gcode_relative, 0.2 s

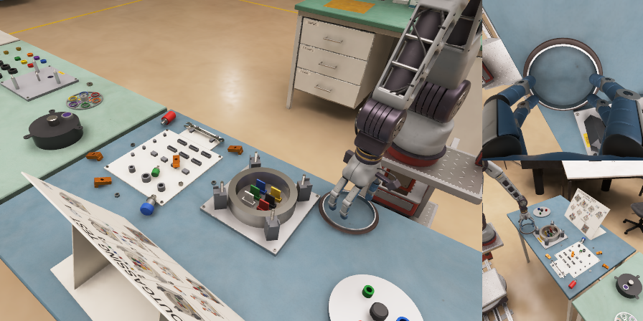R 631 -63 43, -1 -1 -100, 97 -26 -1, 83, tips 18 -50 147, 18 50 147, -18 50 147, -18 -50 146. Base. Camera 1280 47 665, -62 -45 -64, -60 80 2

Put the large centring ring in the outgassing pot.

G91 G1 X0.0 Y0.1 Z-9.1
